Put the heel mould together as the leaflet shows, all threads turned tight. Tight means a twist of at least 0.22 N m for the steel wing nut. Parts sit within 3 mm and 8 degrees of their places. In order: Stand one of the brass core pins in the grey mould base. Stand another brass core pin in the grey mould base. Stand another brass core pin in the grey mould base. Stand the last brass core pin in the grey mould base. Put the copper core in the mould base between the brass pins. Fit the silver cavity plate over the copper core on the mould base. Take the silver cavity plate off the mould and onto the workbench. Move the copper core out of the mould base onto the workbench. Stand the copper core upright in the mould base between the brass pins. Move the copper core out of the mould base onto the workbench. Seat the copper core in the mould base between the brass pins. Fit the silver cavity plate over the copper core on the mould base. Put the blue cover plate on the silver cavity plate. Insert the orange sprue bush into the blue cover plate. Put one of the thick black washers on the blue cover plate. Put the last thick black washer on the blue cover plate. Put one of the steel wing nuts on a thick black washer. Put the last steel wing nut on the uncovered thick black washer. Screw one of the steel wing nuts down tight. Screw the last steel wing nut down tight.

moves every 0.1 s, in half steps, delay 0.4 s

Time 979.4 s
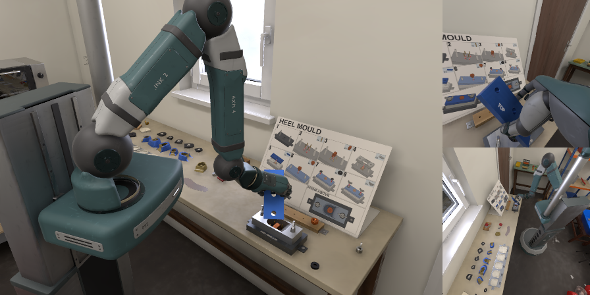C527 R538640447515581557598497479036t514511625i515580625m506545563e493512416

hold
hold
R500498500488490499500
R500496502476480497500
R500496502472478495500
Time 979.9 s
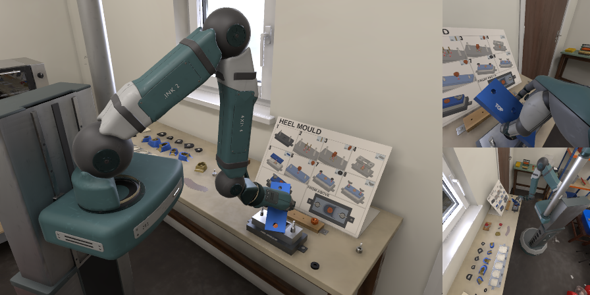C527 R540648444519577561595500470036t515511625i515580625m506545563e501521417

R500496502474476495500
R500498504472476497500
R500498504472474497500
R498496504474474497500
R498496504474474497500
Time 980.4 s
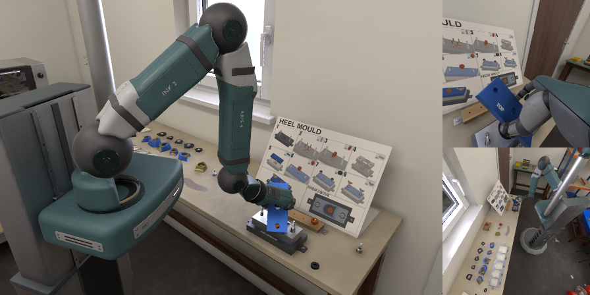C527 R540648443514585551598495482036t515511625i515580625m506545563e499519417

R500498504474474497500
R500498504476474497500
R498498502476474497500
R498498502476472497500
R500498504476472497500
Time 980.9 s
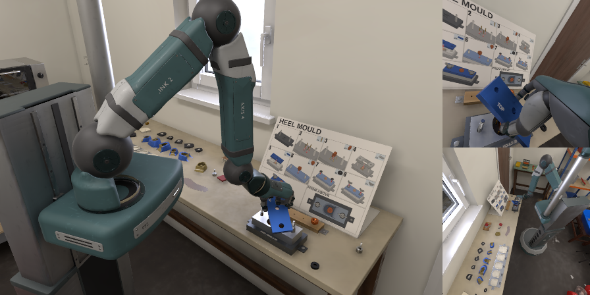C527 R540648443507595530599490508036t515511625i515580625m506545563e496515416

R500496504476472495500t498518498i502485498
R499498506478470496500t496519498
R499498506478472498500t494519498
R501500506480474498500
R503502506484478496500
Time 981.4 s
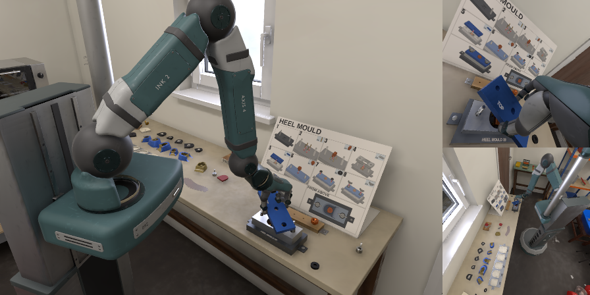C527 R539649443504599510594493533037t518510625i515579625m506545563e493513417

R503508506492486497500t492520498
R503514506
R503516508
R505518509t490521497
R507520511
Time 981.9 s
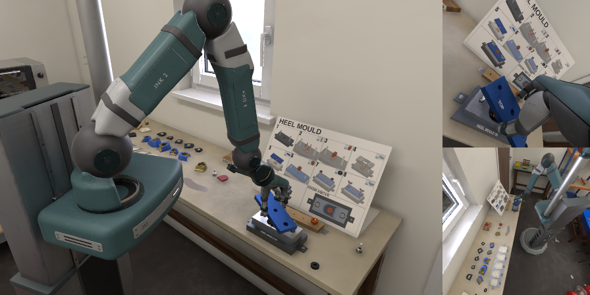C527 R539649442507599490582500557038t520508625i515578625m506545563e492512417

R509524513
R507522511
R505524509i502490499
R505522509
R503516506
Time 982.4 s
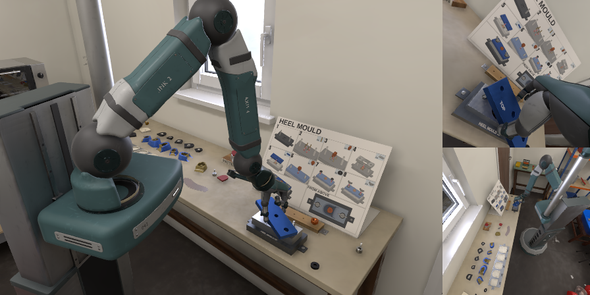C527 R539654443507599489581501559040t517506624i515577625m506545563e495515419

R503516506t495522498
hold
Rt501522499i501492499
hold
R501512506500498500500
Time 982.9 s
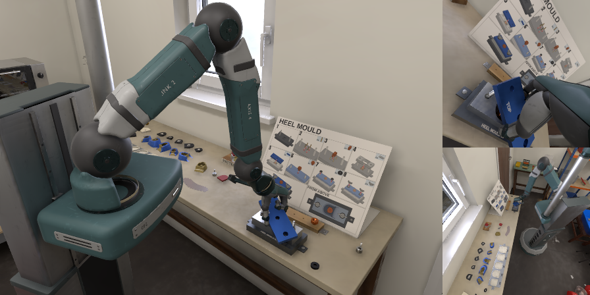C527 R540658443507599490581500559037t516506624i516572625m506545563e498519420

R501508506
R502506504t499523498
R500502502
R500500502500500500500
R500498502
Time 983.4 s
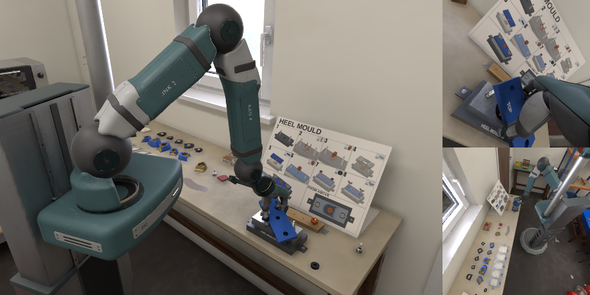C527 R540658443508599490581500559037t517505624i516571625m506545563e498519421

R500496500
hold
R502496502t498520498i501491498
hold
hold
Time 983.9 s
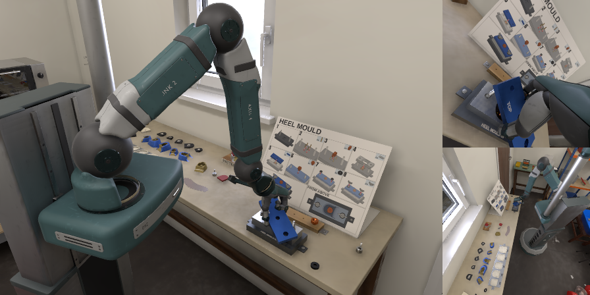C527 R540658443507599489581500559037t517507624i516572625m506545563e498519420

R500494502
R498490500
R498488500
R498488500
hold
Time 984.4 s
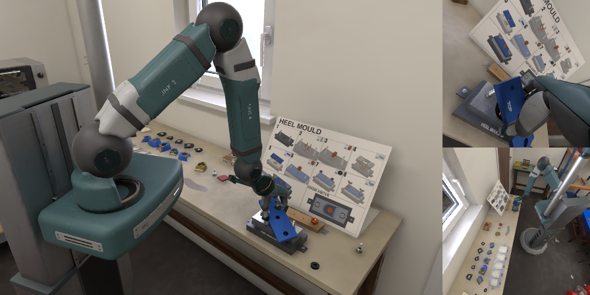C527 R540657443507599489581500559036t517507624i516572624m506545563e498519420

hold
hold
R500502500
R500506500
R498508500
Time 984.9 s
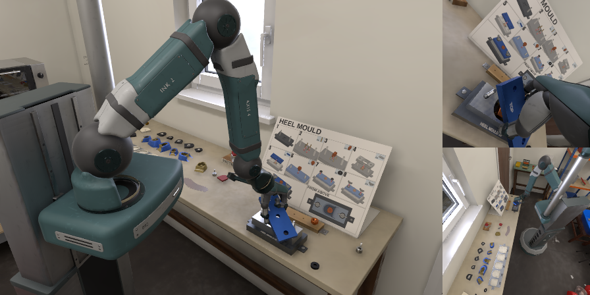C527 R539655443508599489581500559036t517508624i516572624m506545563e496517419

R498508500
hold
hold
hold
Rt500529496i502481496m500500501
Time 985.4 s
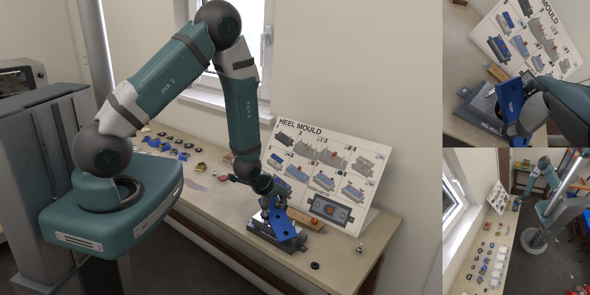C527 R539656443508599489581500559036t516508624i516572624m506545563e497518420

Rt501541491i503470490
Rt501542490i503469490
Rt502545488i503469489m500500499
hold
hold
R498496502
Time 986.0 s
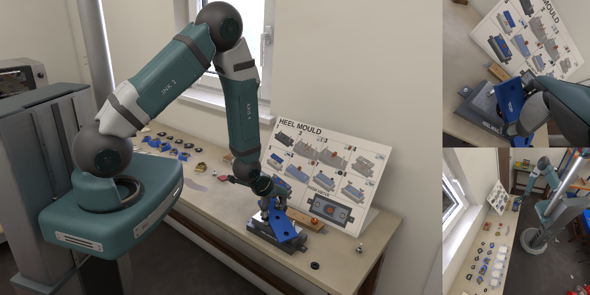C527 R539657442508599489581500559034t516509624i517571624m506545563e497518420

R496494500
R498492500
R498490500
R498488502
R498488502i504473491
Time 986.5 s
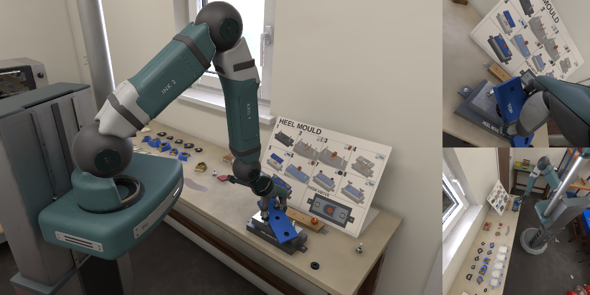C527 R539657442508599489581500559032t516509625i516568623m507545563e497518420

R500490500
hold
hold
hold
R498498504
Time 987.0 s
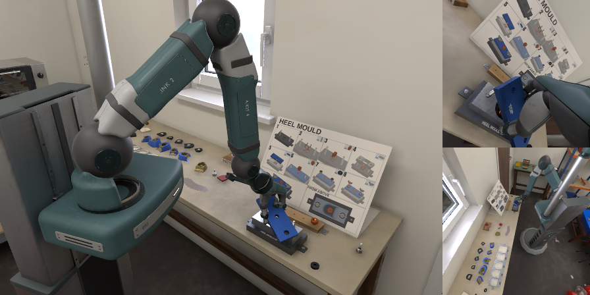C527 R538655442507599489581500559032t516509625i517568623m507545563e496516419

R494498503t503545488
R490498503
R490498503
R494498503500498500500t506544487
hold
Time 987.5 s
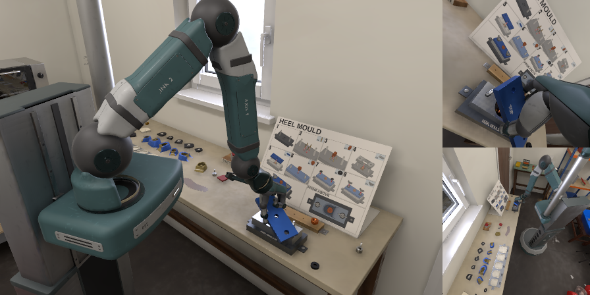C527 R538655442507599489581501558031t516509624i521566623m506545562e496516419

hold
hold
Rt507543487
hold
hold
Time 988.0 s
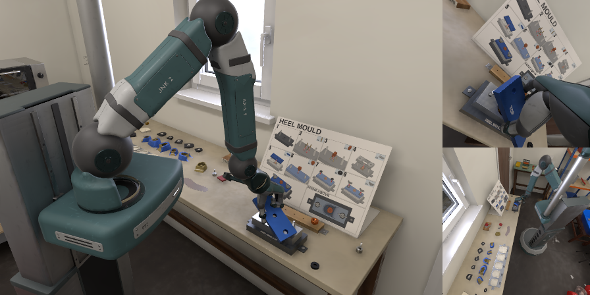C527 R536655442507599490581500559029t515511624i522567623m506545562e495516419

R498500502
hold
hold
hold
R498492504t506543487
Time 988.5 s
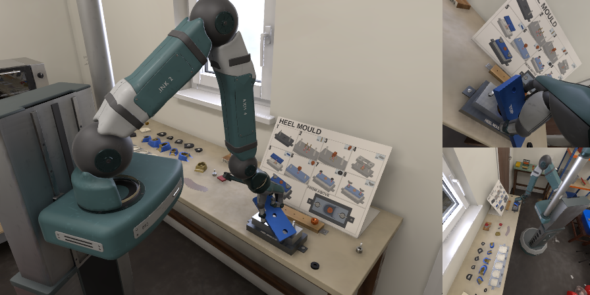C527 R536655442508599489580500559029t518511624i522567623m506545562e495515419

R495484506500498500500
R493480505
R493482505
R496488504
hold
R500498502
hold
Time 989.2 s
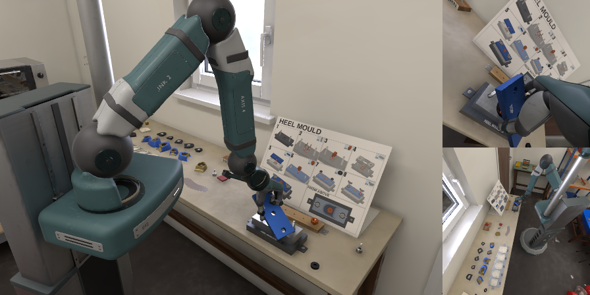C527 R535653442508599489580500560029t520512624i522566623m507545562e493513419

hold
R494498501500498500500
R488498503
R485496506500496500500
R487494511500496500500t503542487i497476492
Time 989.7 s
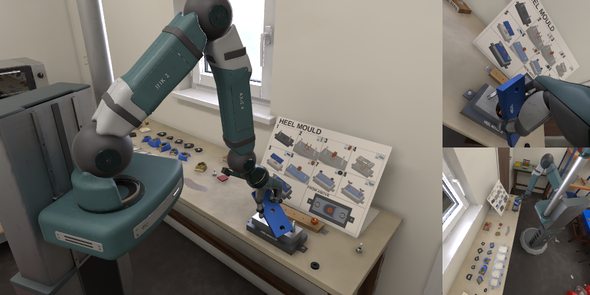C527 R535651443508599490580500560028t521512624i522566623m507545562e492512419

hold
hold
Ri502475493
Rt499541488i503475492
R498496500
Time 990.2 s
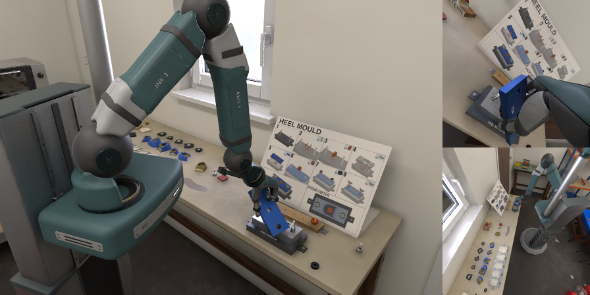C527 R532650444508599490578500562028t523513624i519567623m507545562e491512419

R496484504500498500500
R493472505t497540488i503473491
R491466507500496500500
R489466511498494498500
R483468522496486496500t497540488
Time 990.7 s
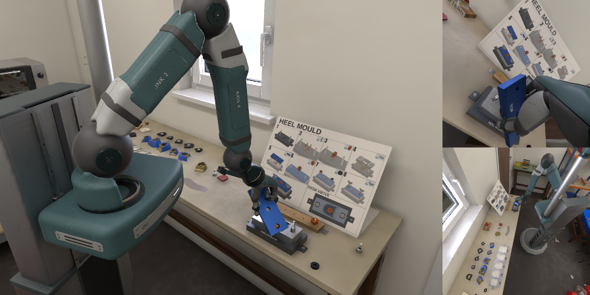C527 R532650444508599490578500562028t525513624i516569624m507544562e491512419

R476470534493478493500
R471472541491470491500
R469476547491468491500
R470488551493468489500t497540488
R470498555493468489500
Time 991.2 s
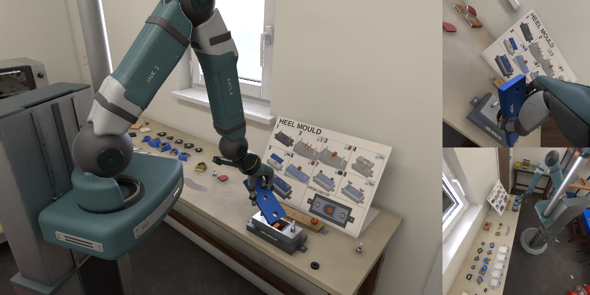C527 R529642448511599489572500569029t522513624i517569624m507545562e483505418

R469506559493468487500
R467508559495466487500
R465510558495468487500
R467512559495468487500
R467518557495472489500
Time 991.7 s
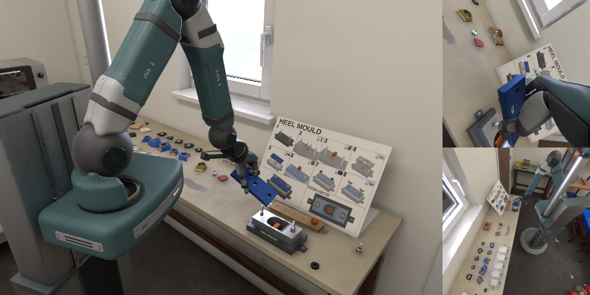C527 R521638462525596486548500588029t520513624i517569624m507545562e476503422

R470526553497476492500
R471534543499482494500
R474540535500486496500
R476544532500490498500t498540488
R479546530500492500500
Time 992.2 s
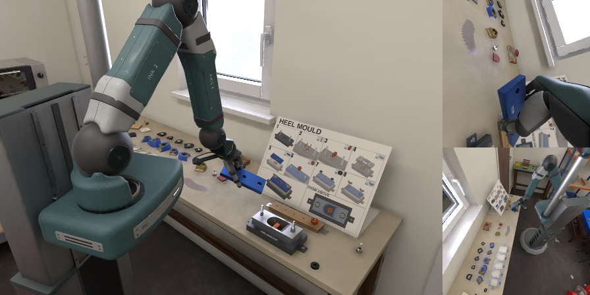C527 R514643477539592491521501598029t519513624i517569624m507545562e475507433

R481546524502494500500
R484542520502496500500
R490534515500496500500
R493528507
R496526502
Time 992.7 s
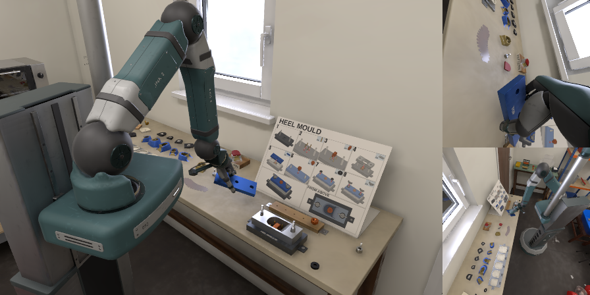C527 R508655487542591495510501600029t517513624i517569624m507545562e476518444

R498524500
R500514500
hold
hold
hold
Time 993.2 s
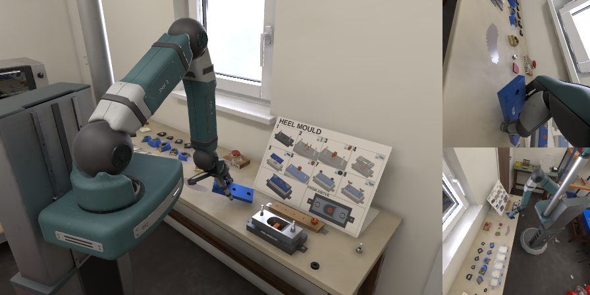C527 R506664489542591497507500600028t516513624i517569624m507545562e478527451

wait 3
R500498498
hold
hold
R498504498t501538489i502476493
R498510498t501533492i501480495
R500512500t501530493i501483496
R500510500t500528494i500485497
R500510498t500526495i500486497
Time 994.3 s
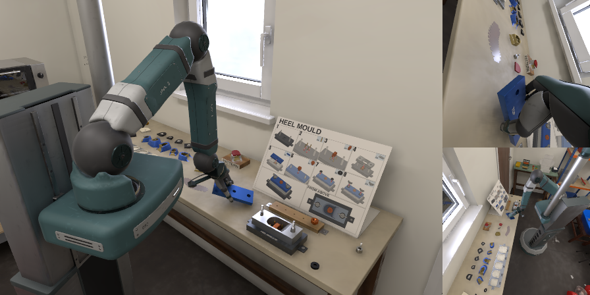C527 R506666489542591497507500600029t516513624i517569624m507545562e479529452

R500512500t501524496i500486498
R500514500t501523496i500486497
R498514500t501517497i500490498
R498508500t500506499i500496499
Rt500499500i501500500
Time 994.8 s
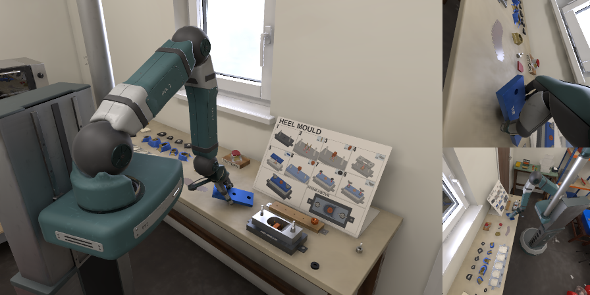C527 R506669489542591497507500600030t515513624i517571625m507545562e480532453

Rt500497500i500502500
Rt500495500i500503500
Rt500487500i499518501m500499506
Rt501487500i499523500m500500507
Rt500492500i498522499m500501507
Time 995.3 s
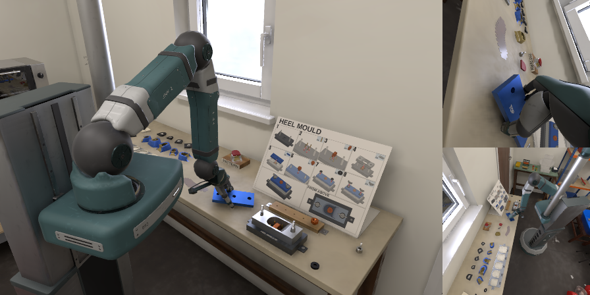C527 R507672489542590497507500600032t514512624i517573625m506544562e481535454

Rt501500500i499507499m500500506
Rt500503500i499497500m500499505
hold
Rm500500502
Rt500501500
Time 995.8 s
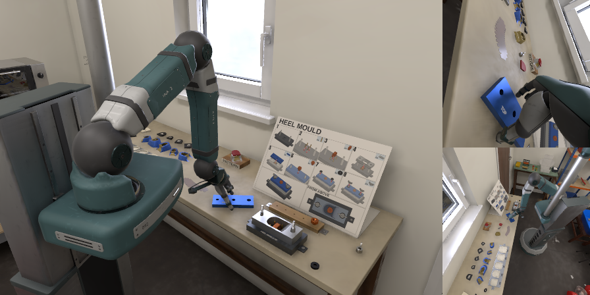C527 R506672489542591497507500600058t515497624i516597625m506544569e481535454

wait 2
R505500494500500498500t500503500i500498500
R509502491500500496500t500508501i500493501m500500498
Rt500506500i500495500m499500500
Rt500505500i500496500m500500501
Rt500503500i500497500m500500501
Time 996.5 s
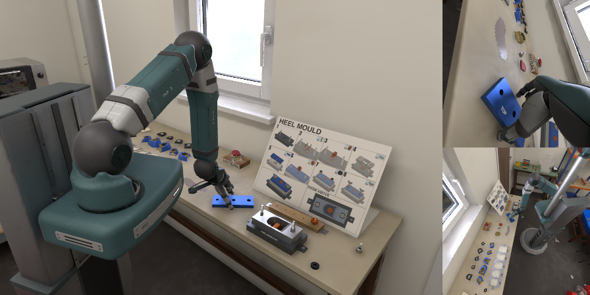C527 R506672489542590497507500600053t515500624i515594625m506544574e481535454

Rt500504500i500496500
Rt500504500i500496500
Ri500496500
Rt500499500i500496500
Ri500496500
Rt500502500i500498500
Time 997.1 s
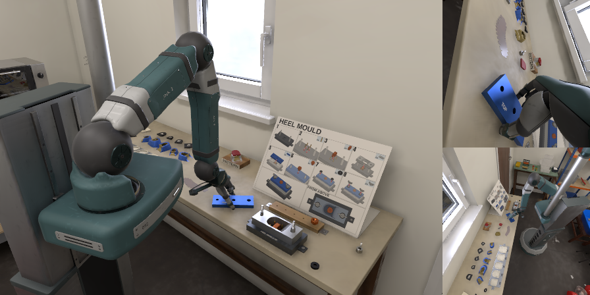C527 R508672488544590497507500600042t515508624i515587626m506544574e482535454

Rt501509499i501492499m500500498
Rt501515499i501487499m500500497
Rt501516498i501485498m500500497
Rt501517498i501483498m500500497
Rm500500497
Rm500500497
Rm500500497
hold
R502498500501508508500m500500497
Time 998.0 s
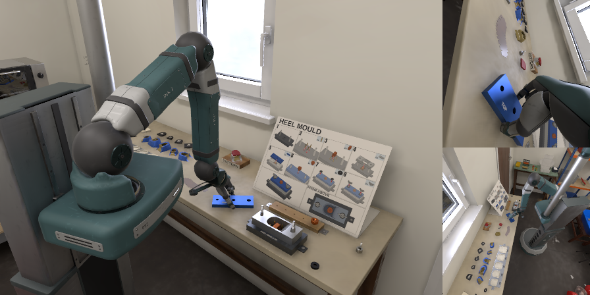C527 R508672488544590497507500600036t515511624i515581625m506544571e482535454

R504498500502518516500
R504498500504522521500m500500497
R504498500504524521500
R506498499504524521500
R506498499506524519500m500501499
R504498498506526519500
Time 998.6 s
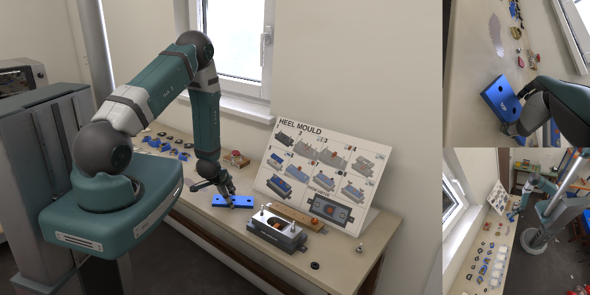C527 R508672488538592495514500599036t515512624i515581625m506544565e482534454

R504498498506526517500
R504498498508524515500
R504498498507520513500
R502498498500502502500
R498500500493482487500
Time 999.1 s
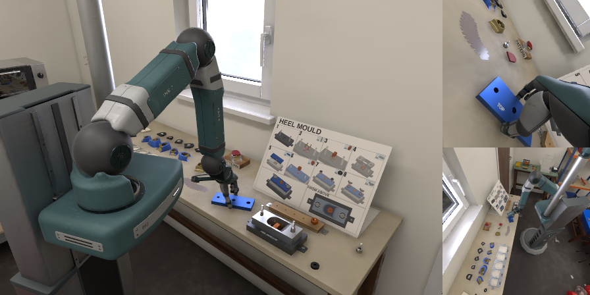C527 R508672488517598493539500592036t514512624i515581625m506545563e483533452

R496500502492472481500
R496500502492474483500
R496500500495484489500
hold
hold
